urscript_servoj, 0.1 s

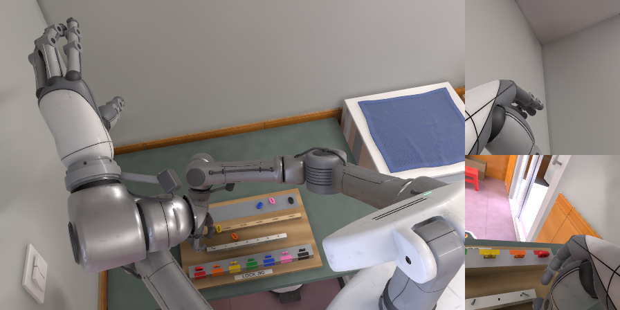R joints 56 20 -54 66 93 -81 -64, 611 -12 51, -16 -6 -98, -37 93 0, 10, tips 17 32 122, 18 69 123, 7 47 80, -11 43 72. L joints 83 10 14 137 17 -102 37, 504 148 852, 77 -62 -17, -35 -19 -92, 104, tips 9 10 133, 25 -112 135, 6 -113 135, -11 -113 131. Torso joints 811. Base. Camera -7 313 1235, 52 -39 -76, -66 -75 -8
servoj([0.9779, 0.3420, -0.9343, 1.1473, 1.6272, -1.4146, -1.1167]) # right
rq_move(231) # right
set_thumb([0.017, 0.032, 0.122]) # right
set_index([0.018, 0.069, 0.123]) # right
set_middle([0.007, 0.047, 0.080]) # right
set_ring([-0.011, 0.043, 0.072]) # right
servoj([1.4560, 0.1716, 0.2529, 2.3985, 0.3016, -1.7748, 0.6507]) # left
rq_move(0) # left
set_thumb([0.009, 0.010, 0.133]) # left
set_index([0.025, -0.112, 0.135]) # left
set_middle([0.006, -0.113, 0.135]) # left
set_ring([-0.011, -0.113, 0.131]) # left
set_torso([0.811])
set_base([0.000, 0.000, 0.0000])

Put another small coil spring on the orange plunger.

servoj([0.9745, 0.3417, -0.9397, 1.1519, 1.6243, -1.4191, -1.1302]) # right
rq_move(244) # right
set_thumb([0.018, 0.037, 0.122]) # right
set_index([0.018, 0.065, 0.123]) # right
set_base([0.000, 0.000, -0.0003])
